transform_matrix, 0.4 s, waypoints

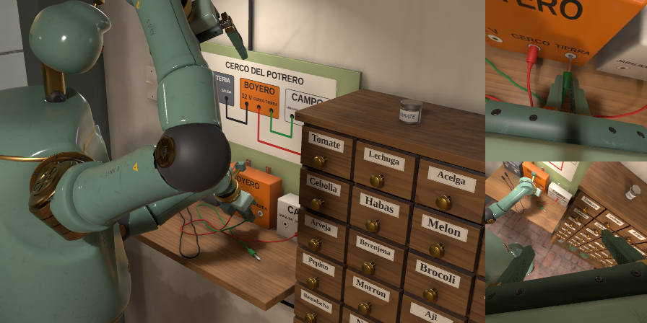R 294 -173 616, 54 42 -73, 84 -36 41, 110. L 529 309 54, 53 30 -80, 48 -88 -1, 12. Base. Camera 34 -1157 849, 29 88 -37, 95 -31 1
right matrix: 0.091 0.840 0.535 0.294 0.833 -0.358 0.421 -0.173 0.545 0.408 -0.732 0.616; gripper: 0.110
left matrix: 0.702 0.477 0.528 0.529 0.373 -0.879 0.298 0.309 0.606 -0.012 -0.795 0.054; gripper: 0.012
base: 0.000 0.000 0.000

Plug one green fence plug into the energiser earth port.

left matrix: 0.702 0.477 0.529 0.535 0.373 -0.879 0.298 0.313 0.607 -0.012 -0.795 0.054; gripper: 0.000
